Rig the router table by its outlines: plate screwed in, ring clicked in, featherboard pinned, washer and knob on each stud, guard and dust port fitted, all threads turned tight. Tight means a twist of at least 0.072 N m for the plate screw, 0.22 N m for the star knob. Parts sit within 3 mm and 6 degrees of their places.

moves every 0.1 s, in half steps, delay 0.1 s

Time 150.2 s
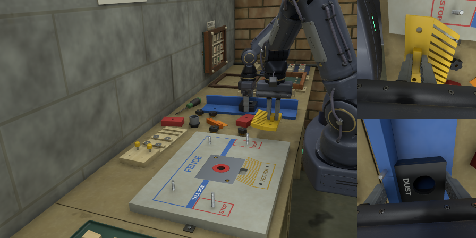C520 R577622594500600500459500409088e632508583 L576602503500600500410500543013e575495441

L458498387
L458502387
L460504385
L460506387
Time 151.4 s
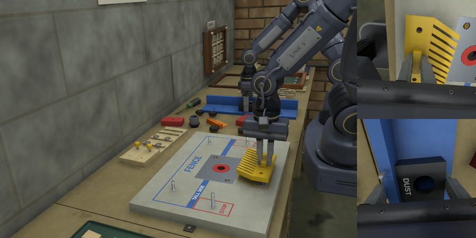C520 R577622594500600500459500409088e631508583 L553611444500600500410500543013e595493415

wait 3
L502498500
hold
hold
L500500500
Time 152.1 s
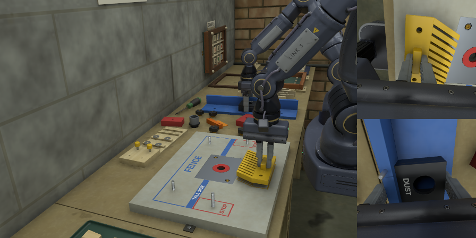C520 R577622594500600500458500409088e631508583 L553612444500600500410500543013e594493415

hold
hold
L502504500
L502510500
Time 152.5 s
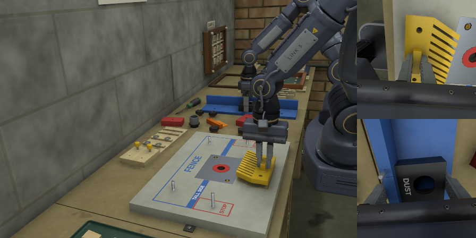C520 R577622594500600500458500409088e631508583 L552612444500600500410500543013e593493415

L502510500
L502508500
L502506498
L502504498
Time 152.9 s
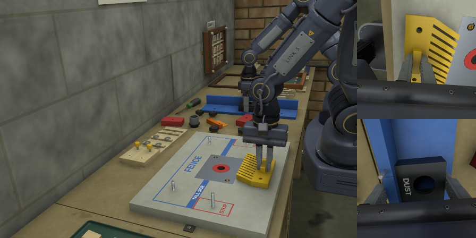C520 R577622594500600500458500409088e631508583 L552615444500600500410500543013e591493416

L502502500
hold
hold
L502502498500500500513
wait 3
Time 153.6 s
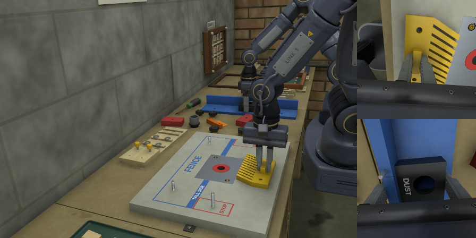C520 R577622594500600500458500409088e631508583 L553615444500600500410500543013e590494416

hold
hold
L502496500
L502482500
